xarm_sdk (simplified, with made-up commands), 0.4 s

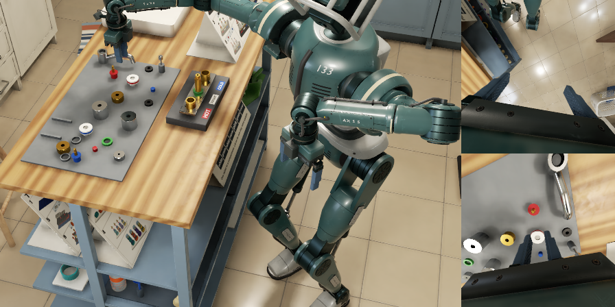R 405 -630 111, 0 2 -100, -84 -55 -1, 26. L 343 236 257, 0 0 -100, 0 100 0, 110. Base. Camera 1147 1084 1485, -40 -58 -71, -82 57 0
right.set_servo_cartesian([404.8, -629.8, 110.5, -179.5, 0.7, -56.7])
right.set_gripper_position(200)
left.set_servo_cartesian([343.2, 236.5, 256.9, -180.0, 0.1, -179.9])
left.set_gripper_position(850)
base.move(0.0, 0.0, 0.0)

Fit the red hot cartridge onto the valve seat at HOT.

right.set_servo_cartesian([429.0, -664.2, 93.5, -179.6, 0.3, -56.7])
left.set_servo_cartesian([343.2, 236.5, 256.9, -180.0, 0.0, -179.9])
